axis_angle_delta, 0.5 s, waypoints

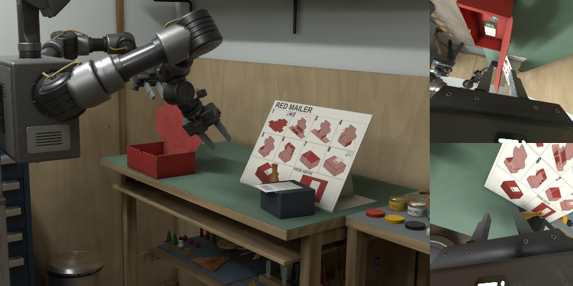R 568 -193 164, 66 -1 -75, 56 -66 50, 48. L 601 327 250, 4 -78 -62, 100 6 -1, 34. Base. Camera -405 -1869 530, 49 85 -19, 87 -50 0

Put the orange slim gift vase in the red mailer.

right position: 5.0 -10.9 -3.0; rotation: 0.55 -0.45 -0.70 51.8
left position: -0.1 -0.1 0.2; rotation: -0.51 -0.61 0.60 0.5
base: 0.0 0.0 0.0
